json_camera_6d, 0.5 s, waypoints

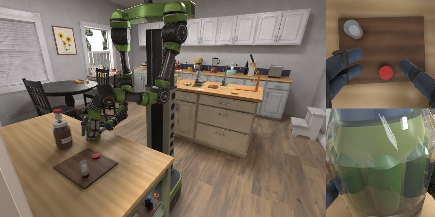R -477 149 1048, -86 32 -40, -49 -30 82, 81, tips 0 -46 145, 12 51 146, -12 52 146. L -379 134 782, -25 97 2, -79 -22 57, 45, tips 0 32 146, 12 -30 147, -12 -31 147. Base. Camera 1438, 1 -94 -35
{"right": {"position": [-0.477, 0.149, 1.048], "rotation": [-0.138, -0.899, -0.415, -0.488, -0.303, 0.819], "gripper": 0.081, "thumb": [0.000, -0.046, 0.145], "index": [0.012, 0.051, 0.146], "middle": [-0.012, 0.052, 0.146]}, "left": {"position": [-0.379, 0.134, 0.782], "rotation": [-0.556, -0.130, -0.821, -0.791, -0.220, 0.571], "gripper": 0.045, "thumb": [0.000, 0.032, 0.146], "index": [0.012, -0.030, 0.147], "middle": [-0.012, -0.031, 0.147]}, "base": [0.000, 0.000, 0.000]}

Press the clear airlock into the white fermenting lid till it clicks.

{"right": {"position": [-0.476, 0.149, 1.049], "rotation": [-0.136, -0.900, -0.415, -0.489, -0.303, 0.818], "gripper": 0.066, "thumb": [0.000, -0.013, 0.139], "index": [0.012, 0.025, 0.144], "middle": [-0.012, 0.024, 0.143]}, "left": {"position": [-0.354, 0.196, 0.732], "rotation": [-0.528, -0.147, -0.836, -0.809, -0.212, 0.548], "gripper": 0.046, "thumb": [0.000, 0.032, 0.146], "index": [0.012, -0.031, 0.147], "middle": [-0.012, -0.031, 0.147]}, "base": [0.000, 0.000, 0.000]}
